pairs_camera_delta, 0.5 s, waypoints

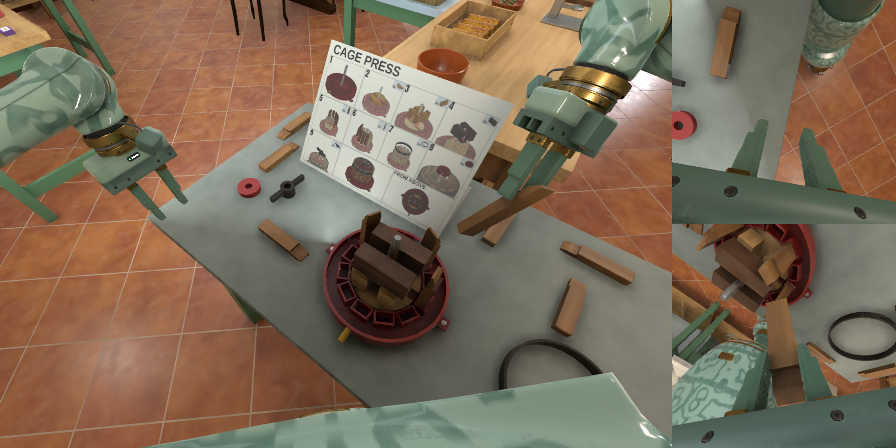R 250 -44 417, -35 83 43, 89 16 43, 29. L -295 -34 539, 21 69 69, -62 64 -45, 35. Base. Camera 592, 0 -58 -82

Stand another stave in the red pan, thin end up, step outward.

R: position x=-50 y=-19 z=+112 rotation rx=-11.4 ry=+35.4 rz=+16.7 grip=-29 | L: position x=-1 y=+1 z=+0 | base forward=+0 left=+0 turn_left=+0.0
